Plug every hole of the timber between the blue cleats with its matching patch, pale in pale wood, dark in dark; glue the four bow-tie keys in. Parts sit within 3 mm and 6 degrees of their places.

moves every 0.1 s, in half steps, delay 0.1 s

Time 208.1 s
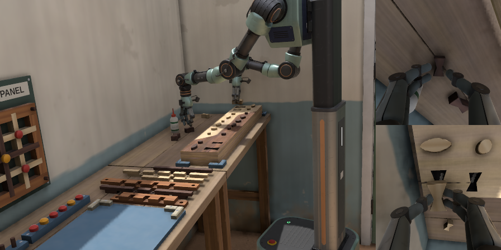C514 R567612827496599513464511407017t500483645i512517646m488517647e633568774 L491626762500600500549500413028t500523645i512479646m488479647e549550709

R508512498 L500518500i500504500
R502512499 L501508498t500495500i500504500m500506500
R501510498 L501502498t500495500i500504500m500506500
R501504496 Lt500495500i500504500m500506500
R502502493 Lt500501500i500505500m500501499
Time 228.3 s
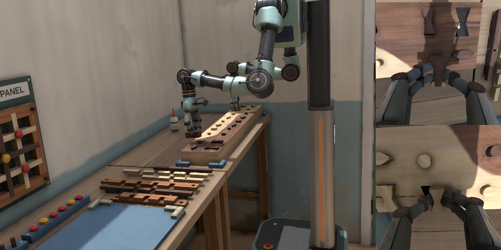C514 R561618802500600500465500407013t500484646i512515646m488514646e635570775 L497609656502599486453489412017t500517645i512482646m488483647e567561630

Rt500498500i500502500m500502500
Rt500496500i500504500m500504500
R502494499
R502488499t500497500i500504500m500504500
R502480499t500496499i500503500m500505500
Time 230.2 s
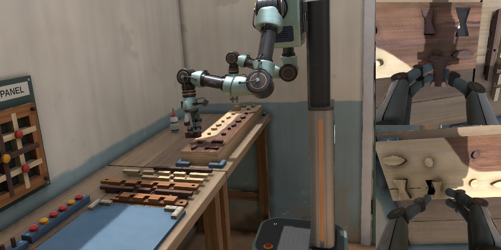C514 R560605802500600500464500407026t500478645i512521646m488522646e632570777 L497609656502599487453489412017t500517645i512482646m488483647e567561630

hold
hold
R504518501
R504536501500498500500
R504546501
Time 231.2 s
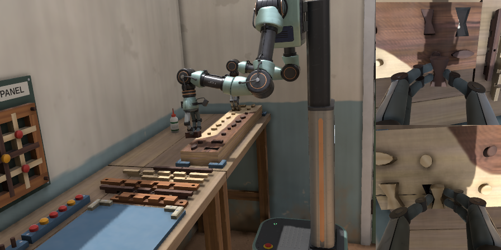C514 R560616802500600500464500407019t500482645i512518646m488518646e634570776 L497609656502599487453489412017t500517645i512482646m488483647e567561630

Rt500504500i500496500m500496500
R501498502t500504500i500496500m500496500
R499490504t500501500i500499500m500501500
R494482510504500501500t500503499i500498499m500498499
R487474520511500503500t500505498i500497499m500496499
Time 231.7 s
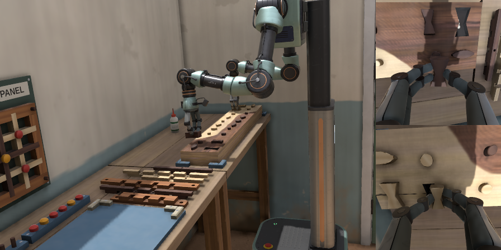C514 R560615803500600501464501407014t500484646i512515647m488516647e634570776 L497609656502599487453489412017t500517645i512482646m488483647e567561630

R481470528516500506500
R479476529516500506500t500505498i500496499m500495499
R484486523514500505500t500505498i500495498
R491494513509500502500
hold
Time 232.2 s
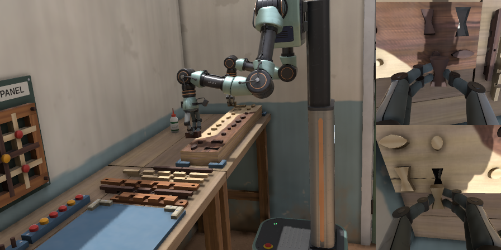C514 R555610809496599513464511407013t500485645i512515646m488515647e631570775 L497609656502599487453489412017t500517645i512482646m488483647e567561630

hold
hold
hold
R519504495500502500500
R535512490
R540516489498502501500
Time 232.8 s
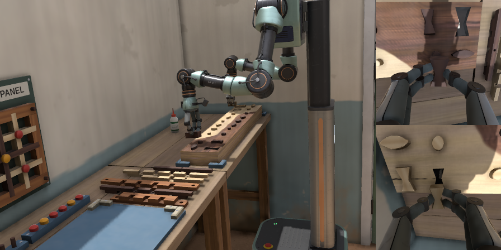C514 R557611809497599514464511408012t500485645i512514646m488515647e631570774 L497610656503599486453489412017t500517645i512482646m488483647e567561630

R531516491
R519514495
R506512498
R500512500
R500510500
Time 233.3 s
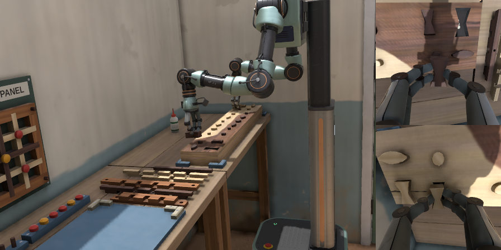C514 R562615807497599513463511408012t500485645i512514646m488515647e638570773 L497609656502599486453489412017t500517645i512482646m488483647e567561630

R503506497
R505504495
R505502495493500498500
R503502497486500495500
R500504506478500494500
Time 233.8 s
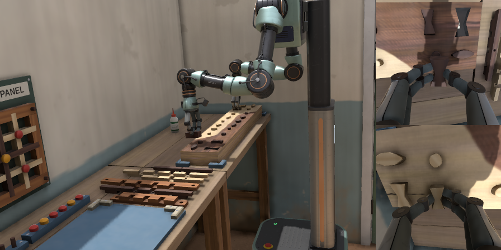C514 R562617806498599510463508407012t500485645i512514646m488515647e638570773 L497609656502599487453489412017t500517645i512482646m488483647e567561630

R499506511473500493500
R500508508i500497499
R501506504500500500500
R502504499
hold
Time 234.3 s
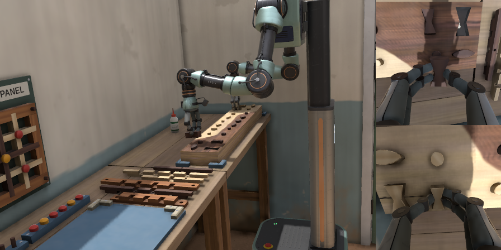C514 R562619807501600498463499407012t500485645i512515646m488515647e636569784 L497609656502599486453489412017t500517645i512482646m488483647e567561630

R502500499501500502500
hold
R502500501
Rt500504499m500497499
Rt500501500i500499500m500499500
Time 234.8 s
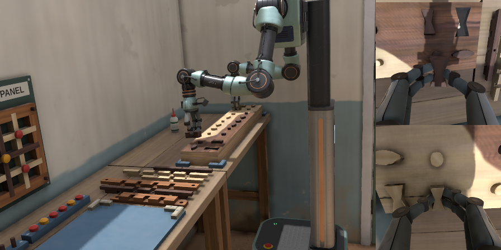C514 R562619807500600499463499407013t500485645i512515646m488515647e637569783 L497609656502599486453489412017t500517645i512482646m488483647e567561630

R502502499t500499500i500501500m500501500
R502500501t500498500i500502500m500502500
R502494501t500497500i500503500m500503500
R503476503
R504460507i500501500m500502500
R510464520t500499500i500501500
